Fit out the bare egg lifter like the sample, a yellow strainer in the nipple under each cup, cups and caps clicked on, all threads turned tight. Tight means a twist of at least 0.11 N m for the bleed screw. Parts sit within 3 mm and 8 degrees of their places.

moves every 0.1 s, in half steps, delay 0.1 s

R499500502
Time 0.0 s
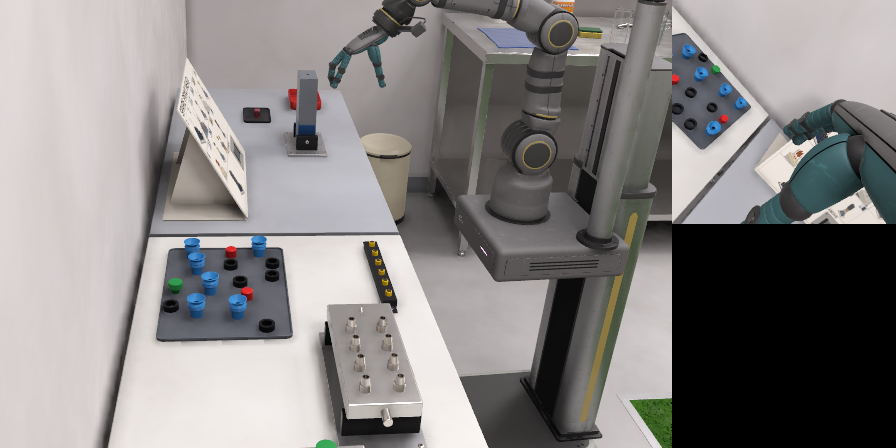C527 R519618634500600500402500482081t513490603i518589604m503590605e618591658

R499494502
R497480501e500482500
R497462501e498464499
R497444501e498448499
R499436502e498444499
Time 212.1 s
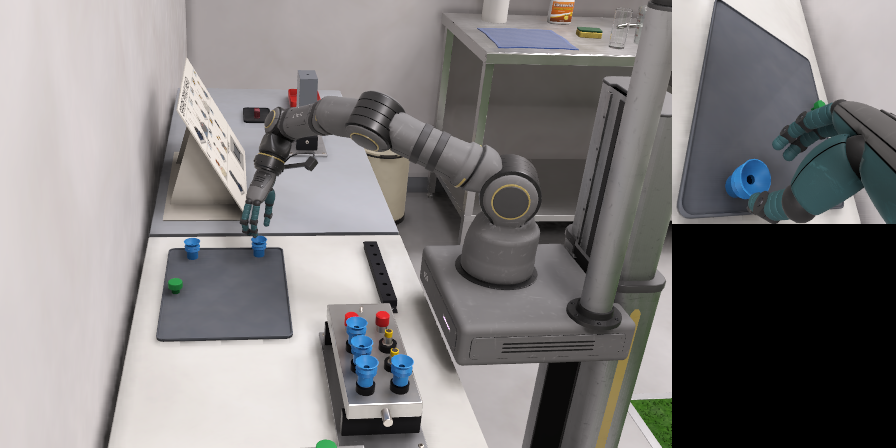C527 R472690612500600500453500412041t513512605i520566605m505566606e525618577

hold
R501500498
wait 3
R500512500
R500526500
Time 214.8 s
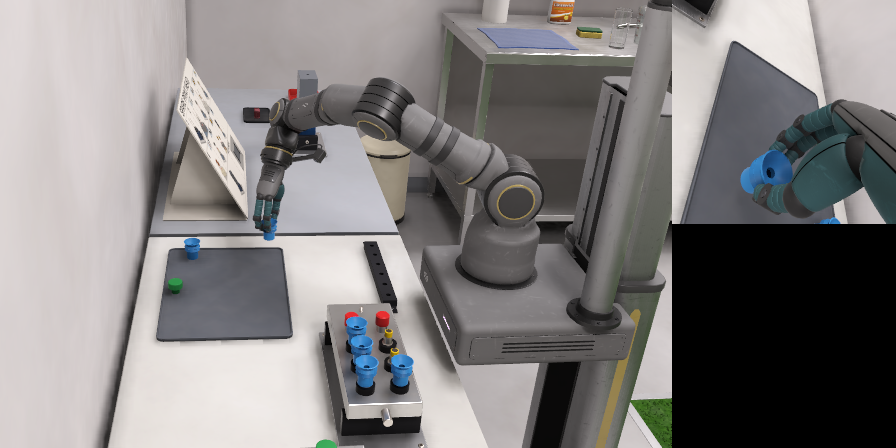C527 R479681599499600500465500406026t513519604i520558605m505558605e527609567

R569446381499470497500
R570454380499470497500
R572462378499468497500
R572468378499468497500
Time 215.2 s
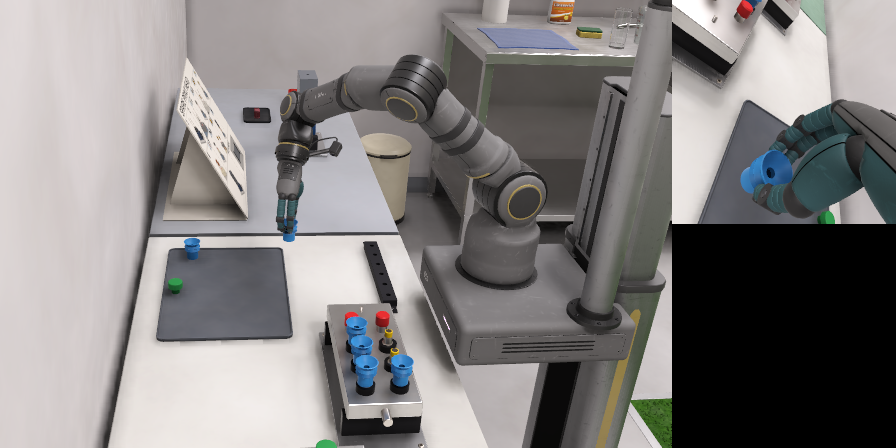C527 R490672580500600500481500402026t513519604i520558605m505558605e537596554

R573474376500470500500e596440457
R573478376500470500500
R574482374500470500500
R574484374499470497500
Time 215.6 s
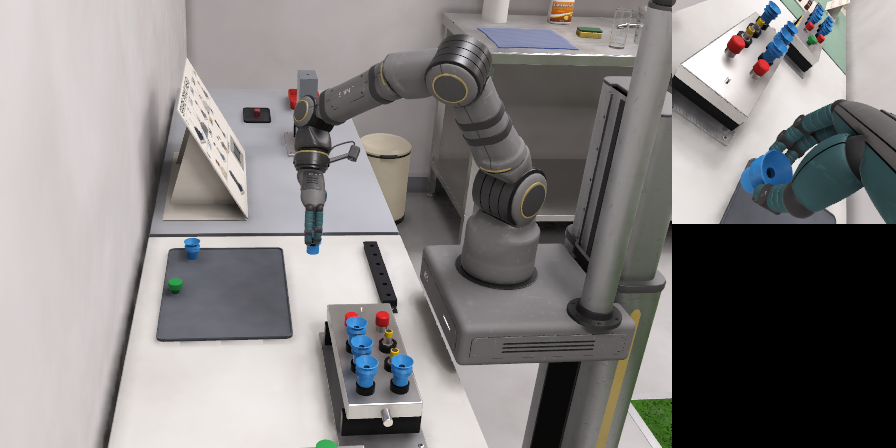C527 R502667560499600501498501400026t513519604i520558605m505558605e553585546

R573488376499470497500
R573492376499470497500
R573496376498470499500
R573500376498470499500
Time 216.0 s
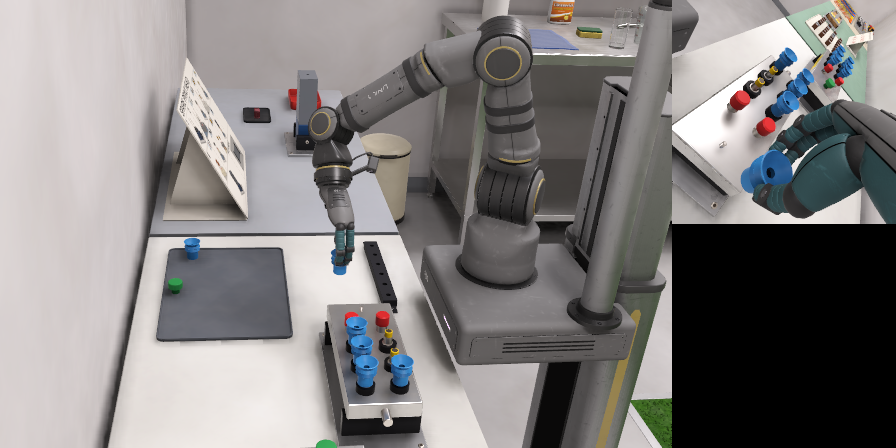C527 R514666539500600501515501401026t513519604i520558605m505558605e570578550

R573504376498470499500
R571508376500470500500
R566512387500474500500
R556518404498480499500
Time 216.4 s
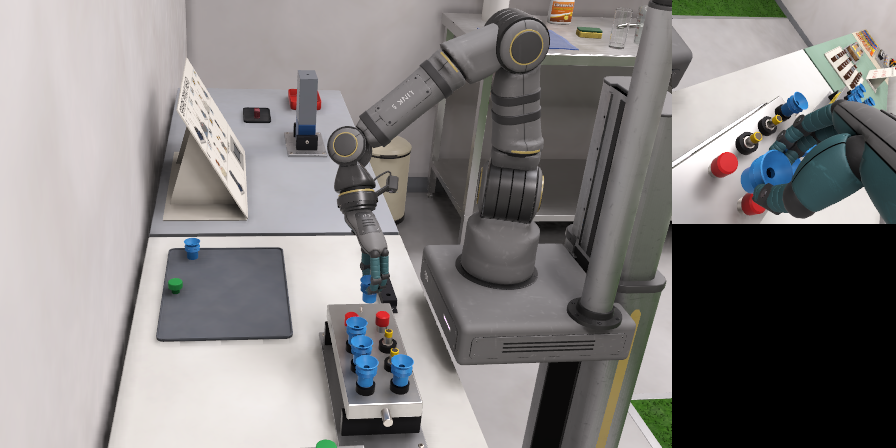C527 R526667519500600501532501405026t513519604i520558605m505558605e576575560

R538518434498486499500
R520512464
hold
hold
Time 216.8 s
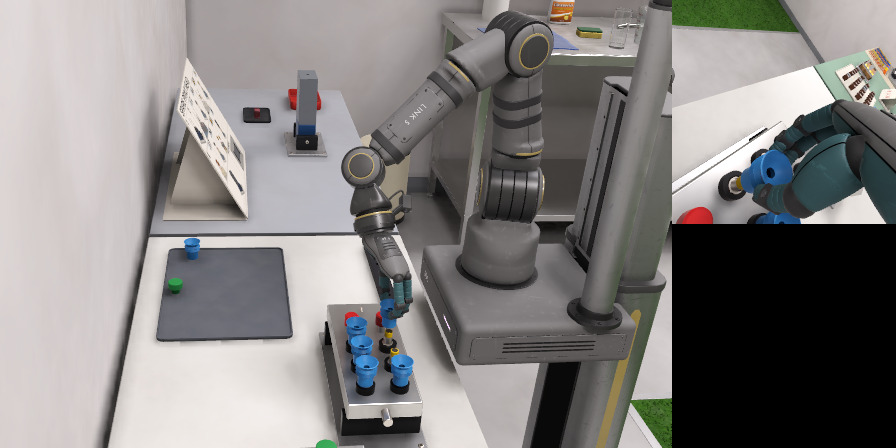C527 R532669508500600500539500408026t513519604i520558605m505558605e576576555

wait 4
R499500504
hold
hold
hold
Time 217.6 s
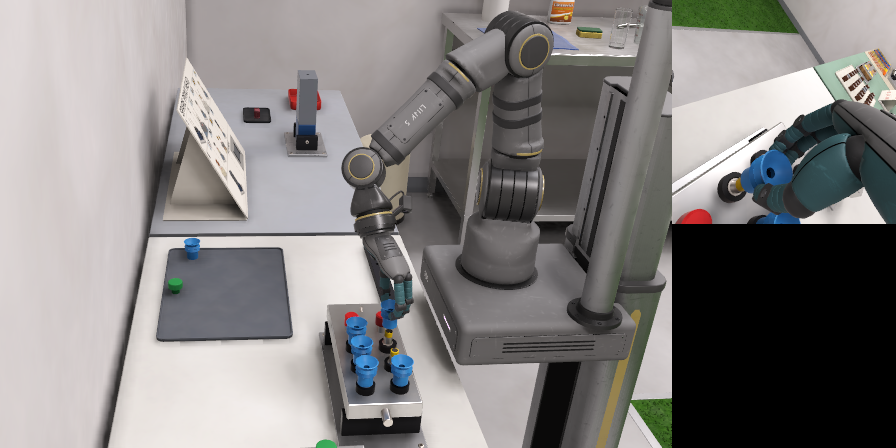C527 R532669508500600500539500408026t513519604i520558605m505558605e576576555

hold
R498502499
R496508499
R496512499
R498514499
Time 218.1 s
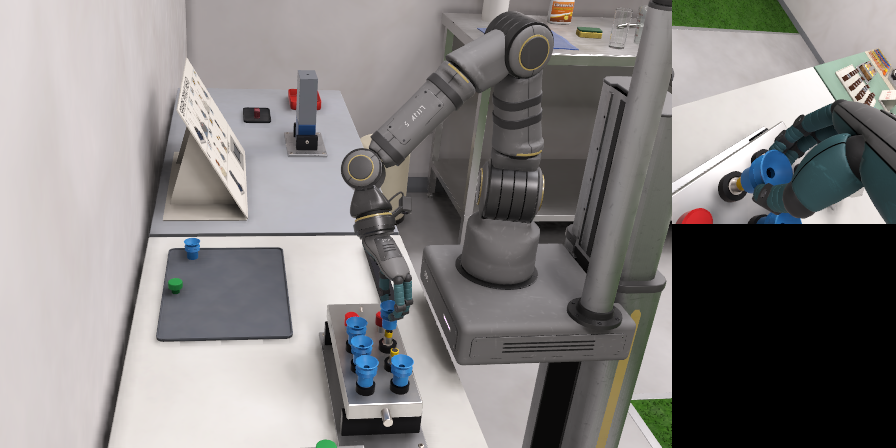C527 R532670508500600500539500408026t513519604i520558605m505558605e576576554

R500516500
R499518502
hold
hold
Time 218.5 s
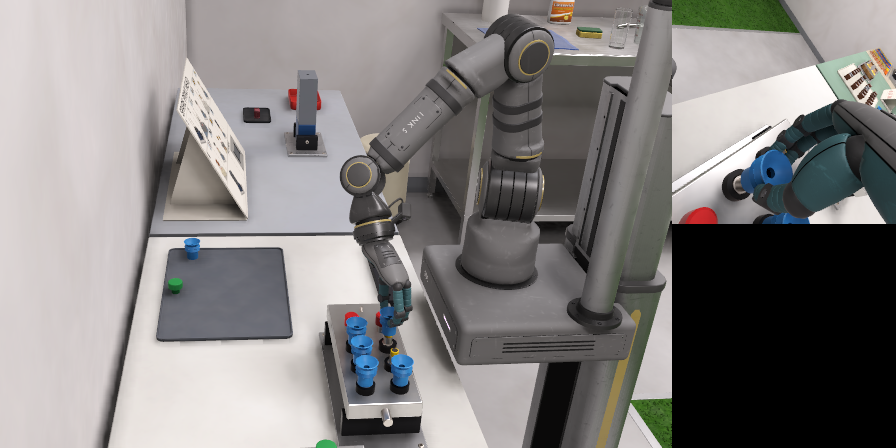C527 R532673508500600500539500408026t513519604i520558605m505558605e576576551

hold
hold
R497508501
R497514501t501511498i500495499m500495498
R497520501t500504500i500498500m500498500
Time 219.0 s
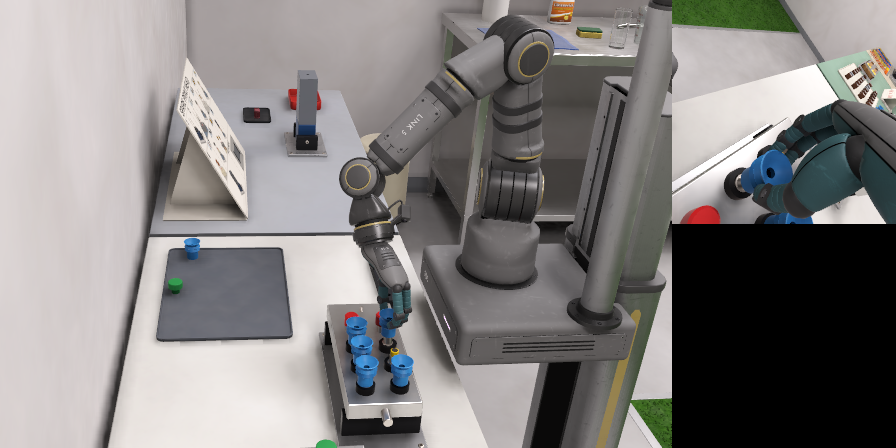C527 R532674508500600500539500408026t513519604i520558605m505558605e575577550

R500520500t500499500i500501500m500501500
Rt500499500i499502500
Rt500498500i500502500m500502500
R499498502t500498500i500503500m500503500
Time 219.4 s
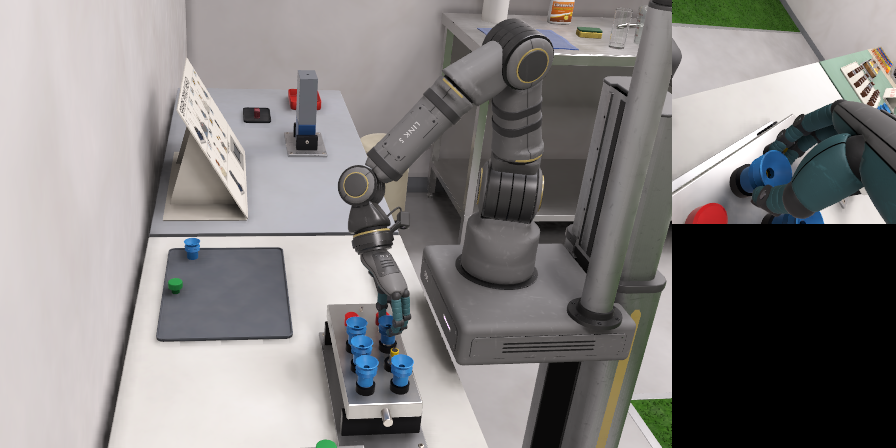C527 R532677508500600500539500408029t513517605i520559605m505560606e574578546

R497494503t500495500i500505500m500506500
R491476508500504500500t500496500
R481458519500510500500t500499500i500501500m500501500
R456450547500522500500t500498500i500503500m500502500
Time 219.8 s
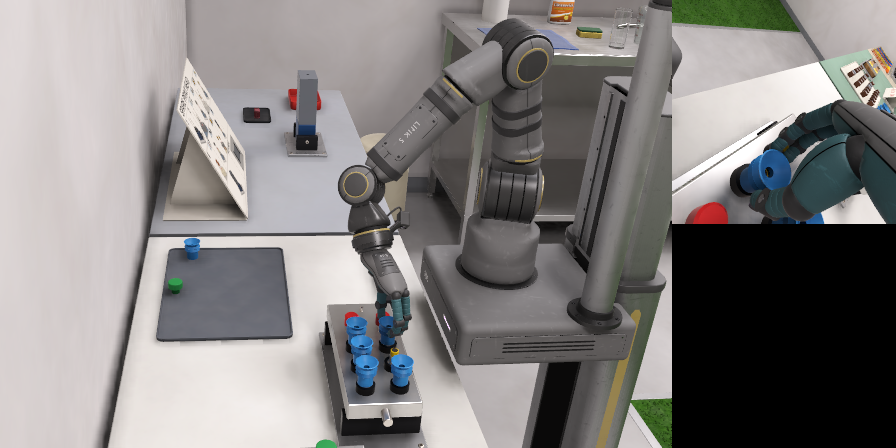C527 R531676508500600500539500408038t512514605i520564605m505565606e575577547

R430452574500534500500
R409464595500542500500
R401472605500546500500e482508477
R398482608500546500500e466516447
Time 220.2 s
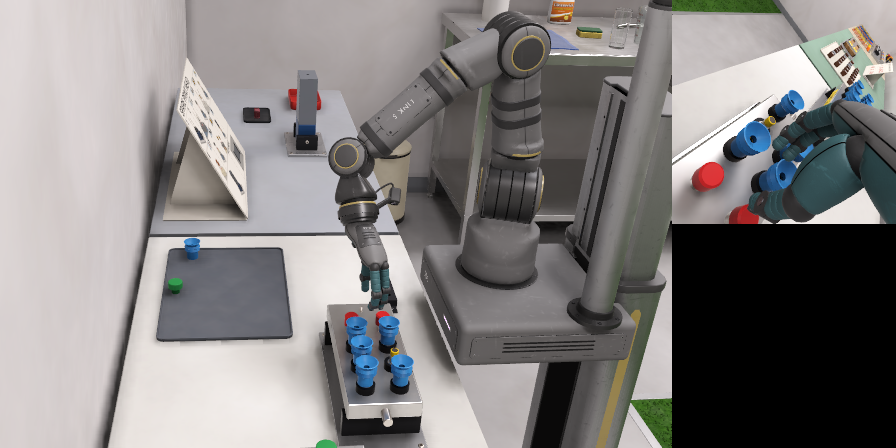C527 R522668517500600500524500403041t512512605i520566605m505566606e575576555

R396486608500546500500
R396492608500546500500
R396496610502546501500
R396502610502546501500
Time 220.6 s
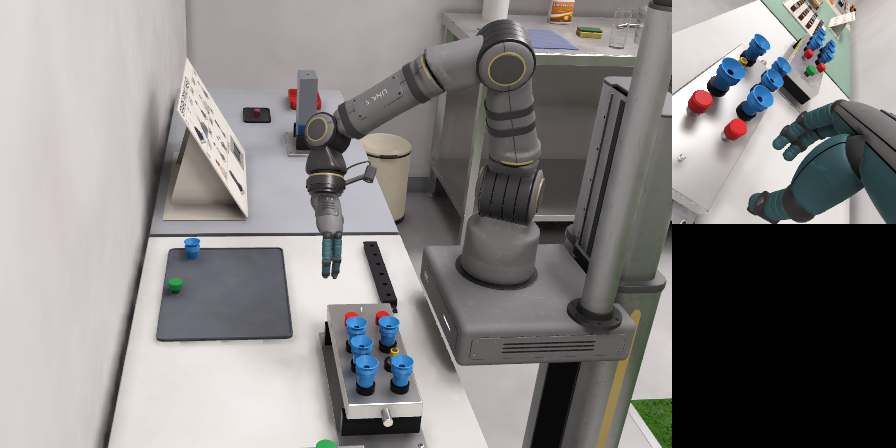C527 R505665535500600500498500400042t512512605i520566605m505566606e568579546

R396504610502546501500
R398508608500546500500
R398510608500546500500
R398512608499546502500
